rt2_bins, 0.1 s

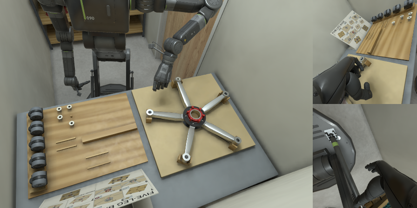R -42 -210 488, -65 53 -54, 3 -69 -72, 96, tips 15 -12 123, 21 106 124, 4 106 125, -12 107 122, -28 104 102. L 317 296 956, 3 -3 -100, -92 39 -4, 23, tips 16 -20 107, 17 -73 108, 6 -43 74, -10 -40 66, -22 -39 59. Base. Camera 951 166 1776, -53 12 -84, 6 99 11

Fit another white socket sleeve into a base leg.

0 128 128 128 128 128 128 0 128 128 128 128 128 128 128 128 128 128 128 128 128 128 128 137 108 127 129 128 126 194 128 128 128 128 128 128 128 128 128 128 128 128 128 128 128 128 128 128
